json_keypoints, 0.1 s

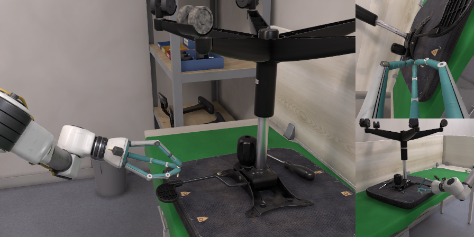R 680 -274 116, 92 -23 -32, -29 16 -94, 3, tips 0 -8 199, 7 4 199, -7 4 199. Base. Camera 411 -1292 626, 25 91 -33, 96 -28 -5
{"arm": {"points": [569.4, -246.4, 154.7, 682.9, -275.9, 126.7, 676.2, -272.4, 105.1], "thumb": [0.0, -8.2, 198.5], "index": [6.6, 3.9, 198.7], "middle": [-6.8, 3.7, 199.0]}, "base": [0.0, 0.0, 0.000]}

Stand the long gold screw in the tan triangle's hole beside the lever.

{"arm": {"points": [564.8, -280.6, 133.2, 681.3, -309.2, 121.3, 677.0, -308.0, 98.6], "thumb": [0.0, 3.7, 194.5], "index": [-8.4, -5.2, 191.7], "middle": [9.1, -5.4, 192.0]}, "base": [0.0, -0.1, 0.000]}
